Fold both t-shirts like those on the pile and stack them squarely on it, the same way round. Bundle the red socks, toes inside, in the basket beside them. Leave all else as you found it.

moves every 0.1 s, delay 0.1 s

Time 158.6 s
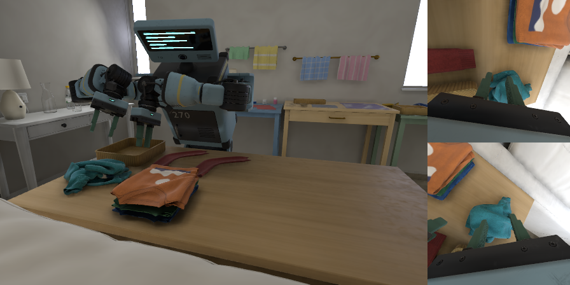C515 R400550447483585449414462465053e353520523 L433565458490595470454469417031e514520461

R492503488501513493503 L493505501504503498500
R492505488501512493500 L493505501504503499500e492500502
R493507487501512493503 L493505500504503499500e492500502
R493509487501513493500 L493506500504503499500e494502501
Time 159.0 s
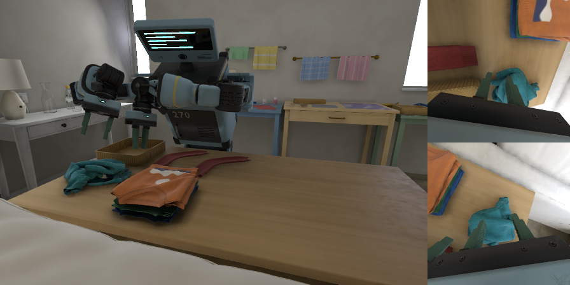C515 R397552442483587454406471480059e355521522 L430567458491597476450475417031e511521462

R493512487501513493503 L493507500504503498497
R492513487500513493500 L494505500504504498497
R492514487500513493500 L494505500504504499500
R494517487501513493500e507506495 L494507500505503499500
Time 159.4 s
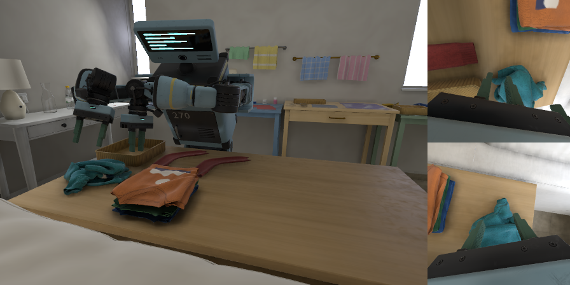C515 R393557436484589458402482499062e358524519 L427570458493598483445481418028e508522463

R495518487501512493505 L494507499505503499500
R494519487500512493500 L494507499504503499500
R494520487500513493500 L495508500504503498500
R495519489500511494500 L496507500503503498500
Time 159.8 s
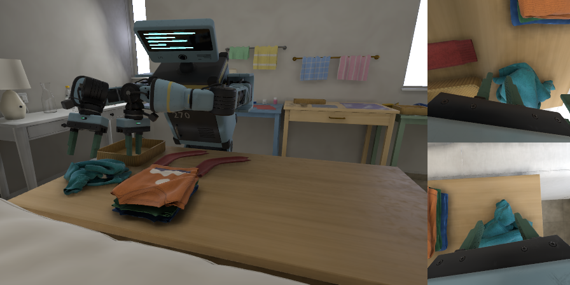C515 R390567430487592462402494520067e362529516 L424573458495599491441489420028e504524464

R497516491500509495503 L497505499503502499500
R498512493501507496500 L497504499502502500500
R498508495500505498500 L498503500501501500500
R500504498500502499500
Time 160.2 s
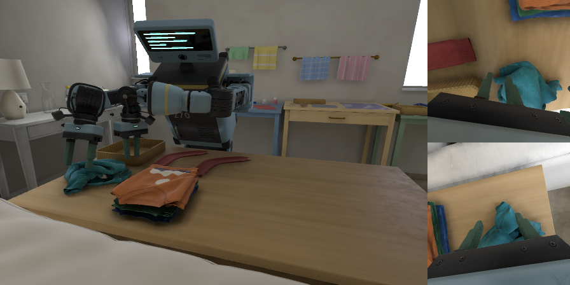C515 R389572427488593465405499530070e364532515 L423575458495600494438492422028e502525465

L500500500
R500500500
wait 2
R499502499501500500500 L500502500501499500500
R499504498 L500504499501498499500
